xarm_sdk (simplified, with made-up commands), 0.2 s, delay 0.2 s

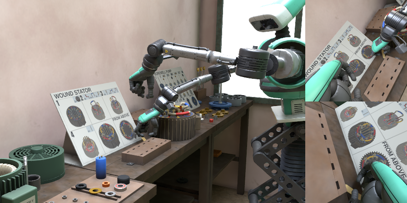R 626 125 780, 4 -10 -99, 92 40 -1, 9, tips 18 30 106, 18 64 107, 6 43 73, -10 40 66, -21 39 59. L 584 338 994, -3 3 -100, -75 66 4, 9, tips 17 -29 106, 18 -63 107, 6 -43 74, -10 -40 65, -21 -39 59. Base. Camera 260 1711 1250, 21 -96 -18, -98 -21 1
right.set_servo_cartesian([625.8, 125.3, 779.9, -179.6, 6.4, 113.8])
right.set_gripper_position(78)
right.move_thumb(17.6, 30.0, 106.0)
right.move_index(17.6, 64.2, 107.5)
right.move_middle(6.3, 43.3, 73.4)
right.move_ring(-9.8, 40.4, 65.5)
right.move_little(-21.3, 38.7, 59.3)
left.set_servo_cartesian([584.2, 337.8, 993.5, 177.6, 0.2, -131.1])
left.set_gripper_position(78)
left.move_thumb(17.4, -29.3, 105.8)
left.move_index(17.8, -63.1, 107.2)
left.move_middle(6.3, -43.2, 73.5)
left.move_ring(-10.4, -40.4, 65.3)
left.move_little(-21.5, -39.0, 58.9)
base.move(0.0, 0.0, 0.0)

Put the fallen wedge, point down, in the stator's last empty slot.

right.set_servo_cartesian([624.2, 124.8, 763.7, -178.9, 6.1, 112.3])
right.set_gripper_position(96)
right.move_thumb(17.7, 28.5, 106.1)
right.move_index(17.4, 65.7, 107.5)
right.move_middle(6.3, 43.3, 74.3)
right.move_ring(-9.8, 40.4, 66.4)
right.move_little(-21.0, 38.8, 59.5)
left.set_servo_cartesian([584.5, 338.0, 994.1, 177.6, 0.2, -131.1])
left.set_gripper_position(88)
left.move_thumb(17.3, -29.3, 106.1)
left.move_index(17.7, -65.0, 107.8)
left.move_middle(6.3, -43.2, 74.5)
left.move_ring(-9.4, -40.4, 65.8)
left.move_little(-20.6, -39.0, 59.4)
